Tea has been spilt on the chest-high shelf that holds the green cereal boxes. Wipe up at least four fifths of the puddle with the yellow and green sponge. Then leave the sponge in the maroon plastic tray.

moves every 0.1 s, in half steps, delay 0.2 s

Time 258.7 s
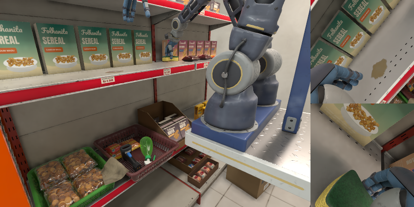C518 R522515524500600500458500591037t514515604i518564605m503566605r489564603e578440439 L486475407500600500569500428081t513510603i518411604m503411605r489410602e571433343

R418500426500472500500t499504500m500499500
R418500426500472500500i500498500
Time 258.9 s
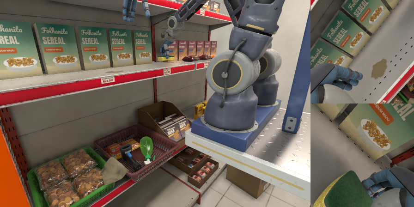C518 R513515517500600500449500586040t513512604i518564605m503565605r489562602e577439437 L486475407500600500569500428081t513510603i518411604m503411605r489410602e571433343

R417500428499470502500t500506500
R417500428499470502500t500506499
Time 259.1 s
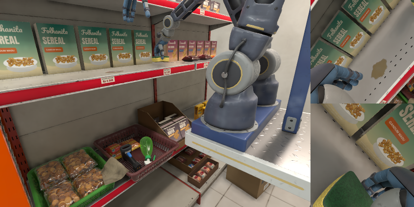C518 R504515509501600500440500580043t513510605i518565606m503565605r489562602e575439435 L486475407500600500569500428081t513510603i518411604m503411605r489410602e571433343

R419502429500470500500
R418500426502470501500
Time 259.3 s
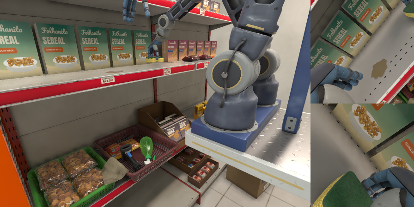C518 R495515502500600500432500573044t513509605i518565606m503565605r489562602e573440435 L486475407500600500569500428081t513510603i518411604m503411605r489410602e571433343

R418500426502472501500t499506500
R417500428500470500500
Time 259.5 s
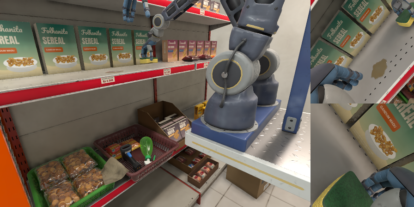C518 R486516494500600500424500565044t514509604i518565606m503565605r489562602e570441435 L486475407500600500569500428081t513510603i518411604m503411605r489410602e571433343

R417500428499470502500
R419500429499470502500
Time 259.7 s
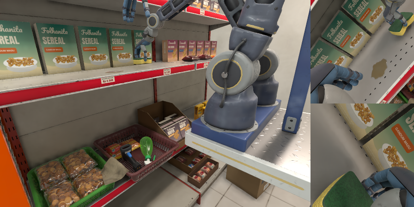C518 R477516486500600500417500556045t513508604i518565606m503565605r489562602e567442434 L486475407500600500569500428081t513510603i518411604m503411605r489410602e571433343

R418500426500470500500
R419500429500472500500
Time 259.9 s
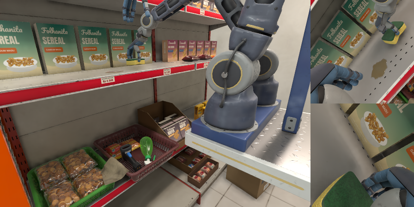C518 R468516479500600500412500547046t513507605i518565606m503565605r489562602e563445435 L486475407500600500569500428081t513510603i518411604m503411605r489410602e571433343

R417500428500472500500
R417500428500470500500
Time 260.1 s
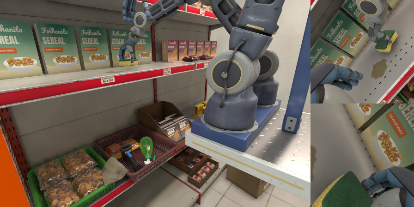C518 R458516471500600500407500537046t513507605i518565606m503565605r489562602e558448436 L486475407500600500569500428081t513510603i518411604m503411605r489410602e571433343

R420500427500470503500i500498500
R423500430500472503500
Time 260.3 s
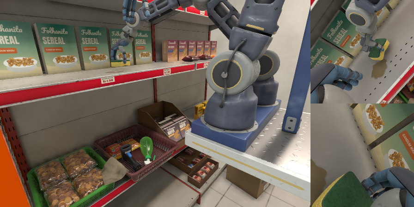C518 R449517463501600500404501526046t513507605i518565606m503565605r489562602e552452436 L486475407500600500569500428081t513510603i518411604m503411605r489410602e571433343

R425500434500474500500
R439500446500480500500
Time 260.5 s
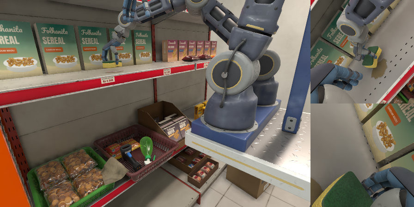C518 R440517456500600500401500516046t513507605i518566606m503565605r489562602e546457436 L486475407500600500569500428081t513510603i518411604m503411605r489410602e571433343

R460500464500486500500
R480498480
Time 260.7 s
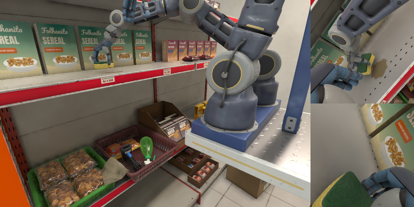C518 R432517449500600500400500506046t513507605i518566606m503565605r489562602e539463435 L486475407500600500569500428081t513510603i518411604m503411605r489410602e571433343

R494498492
hold
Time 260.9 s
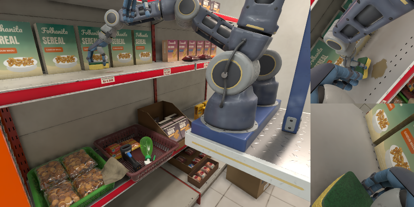C518 R429517446501600500400501502046t513507605i518566606m503565605r489562602e535468434 L486475407500600500569500428081t513510603i518411604m503411605r489410602e571433343

R503498500
hold
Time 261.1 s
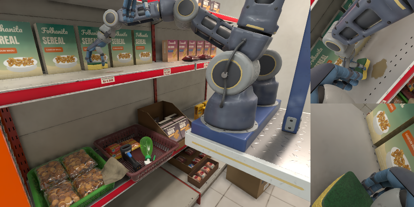C518 R428517445500600500400500502046t513507605i518566606m503565605r489562602e534469434 L486475407500600500569500428081t513510603i518411604m503411605r489410602e571433343

R507504498
R514516499
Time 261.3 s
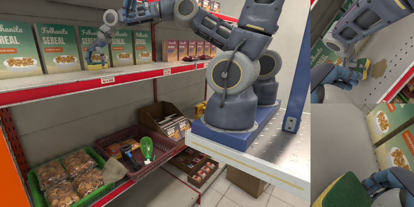C518 R428517445500600500400500502046t513507605i518566606m503565605r489562602e534469434 L486475407500600500569500428081t513510603i518411604m503411605r489410602e571433343

R521524500
R533526499500498503500
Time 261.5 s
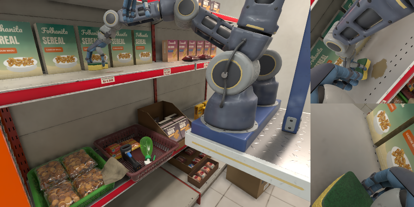C518 R429518445500600500400500502046t513507605i518566606m503565605r489562602e534469434 L486475407500600500569500428081t513510603i518411604m503411605r489410602e571433343

R541520498
R548512499500500500500
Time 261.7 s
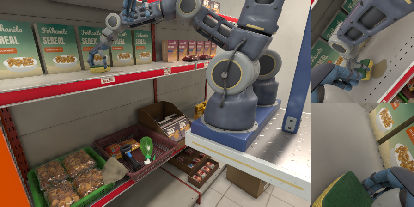C518 R431521445500600500400500502046t513507605i518566606m503565605r489562602e536467435 L486475407500600500569500428081t513510603i518411604m503411605r489410602e571433343

R551508498r500499500
R552506500
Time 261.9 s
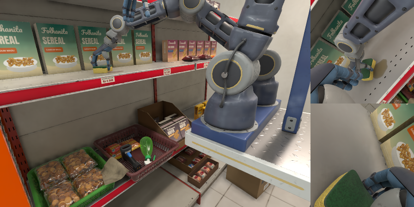C518 R435523445499600500400499501046t513508605i518566606m503565605r489562602e540462435 L486475407500600500569500428081t513510603i518411604m503411605r489410602e571433343

R551504498
R552504497m500499500r501499500
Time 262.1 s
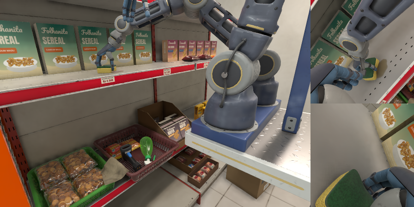C518 R440523445499600500400499502045t513508605i518566606m503566605r489563602e544458436 L486475407500600500569500428081t513510603i518411604m503411605r489410602e571433343

R554504498
R552504500r500499500
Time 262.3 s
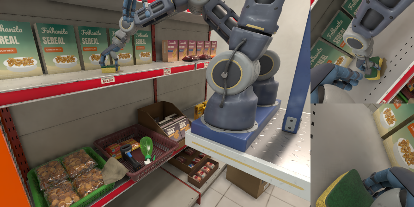C518 R445523445499600500400499502045t513508605i518567606m503566605r489563602e548455436 L486475407500600500569500428081t513510603i518411604m503411605r489410602e571433343

R551498498m500499500
R551486498r500499500
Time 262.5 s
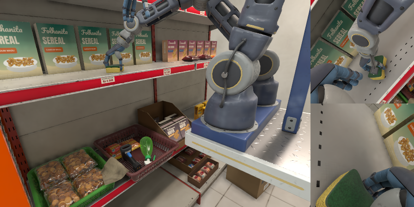C518 R451523445499600500400499502045t513509605i518567606m503566605r490564603e552451436 L486475407500600500569500428081t513510603i518411604m503411605r489410602e571433343

R552470494
R550452490500496500500
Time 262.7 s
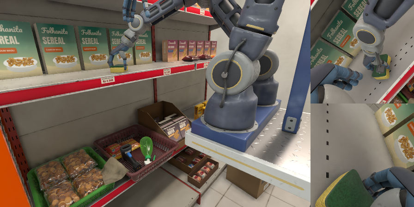C518 R456522445499600500400499502046t513508605i518567606m503566605r489565603e557449436 L486475407500600500569500428081t513510603i518411604m503411605r489410602e571433343

R562458479500488500500
R581478463498482499500
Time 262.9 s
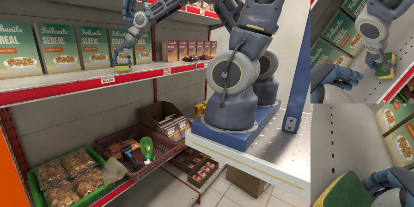C518 R461519445499600500400499501046t513508605i518567606m503566605r489565603e561445435 L486475407500600500569500428081t513510603i518411604m503411605r489410602e571433343

R592492452500478500500r500499499
R596498450500476500500
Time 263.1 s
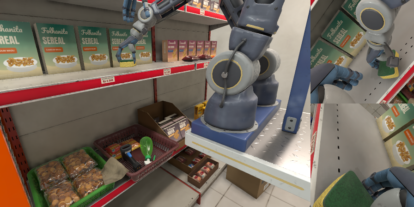C518 R468515442499600500400499496046t513508605i518566606m503566605r489565603e568442433 L486475407500600500569500428081t513510603i518411604m503411605r489410602e571433343

R592498452501476498500
R587498456501478498500r500499500
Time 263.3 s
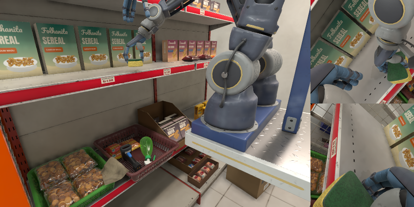C518 R478515437499600500401499487046t513508605i518566606m503566605r489566602e576438432 L486475407500600500569500428081t513510603i518411604m503411605r489410602e571433343

R571498463498482499500r500499500
R549500476498488499500r500499500
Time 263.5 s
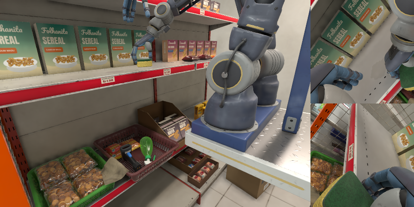C518 R488515432499600501402499479046t513508605i518566606m503566605r489566602e584435429 L486475407500600500569500428081t513510603i518411604m503411605r489410602e571433343

R527500486r500499500
R511498493500498500500
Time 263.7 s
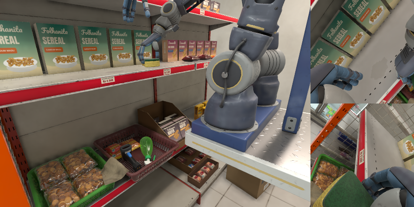C518 R495515428500600500404500473046t513508605i518566606m503566605r489566602e590433424 L486475407500600500569500428081t513510603i518411604m503411605r489410602e571433343

hold
Rr500499500
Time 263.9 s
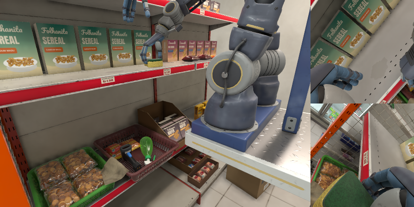C518 R497515427500600500404500472046t513508605i518566606m503566605r489567602e592432421 L486475407500600500569500428081t513510603i518411604m503411605r489410602e571433343

hold
R501502498 L503502497
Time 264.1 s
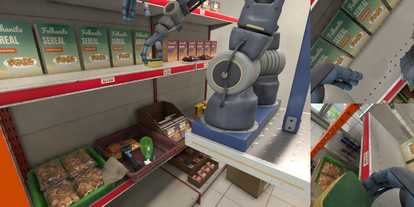C518 R497515427500600500404500472046t513508605i518566606m503566605r489567602e592432421 L486475407500600500569500428081t513510603i518411604m503411605r489410602e571433343

R501510498e502512510 L503510497e500512500
R503520500e502524507 L503520497e500524500
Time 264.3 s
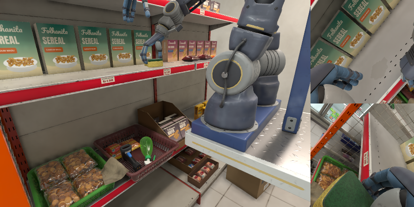C518 R497515427500600500404500472046t513508605i518566606m503566605r489567603e592432421 L486475407500600500569500428081t513510603i518411604m503411605r489410602e571433343

R503530500e502536501 L503532500e500536500
R501538498e500540500 L501540498e500540500
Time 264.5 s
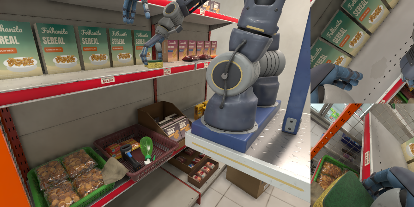C518 R497517427500600500404500472046t513508605i518566606m503566605r489567603e592433422 L486477407500600500569500428081t513510603i518411604m503411605r489410602e571434343

R501548498e498544506 L501550498e500542500
R501550498e496544507 L503550497e500542500
